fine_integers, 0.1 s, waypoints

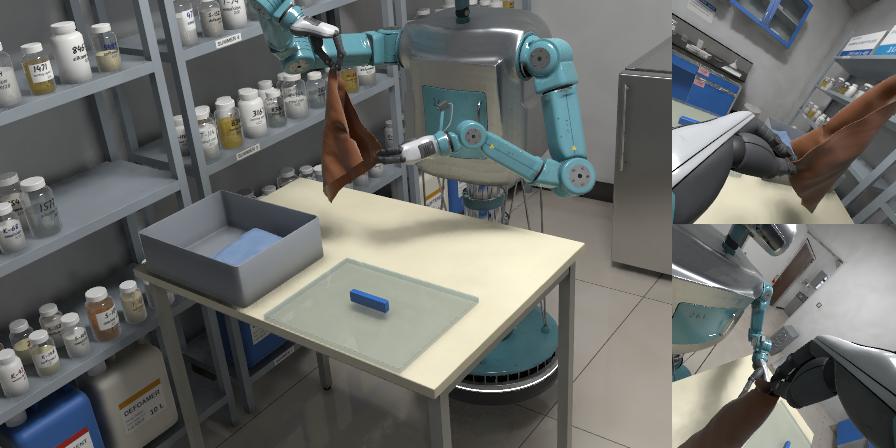R 457 -127 456, -7 18 -98, -34 92 19, 0, tips 19 46 122, 24 53 125, 5 48 122. L 434 -23 235, 13 -96 -26, -99 -13 -2, 0, tips 13 -42 125, 22 -49 125, 7 -49 126. Base. Camera 1858 1116 953, -66 -61 -44, -63 76 -12
45673,-12652,45604,5424,-30440,-2911,0,1851,4584,12188,2416,5341,12518,479,4831,12205,43392,-2323,23512,14980,-13411,11721,0,1315,-4211,12513,2185,-4855,12507,669,-4949,12627,0,0,0

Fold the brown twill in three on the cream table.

45715,-12711,42995,4573,-30671,-2642,0,1883,6631,11153,1912,3490,11611,491,4476,12013,43844,2108,24467,15571,-14109,11119,0,1895,-7451,10993,1844,-3031,11580,478,-3703,11939,50,-56,0
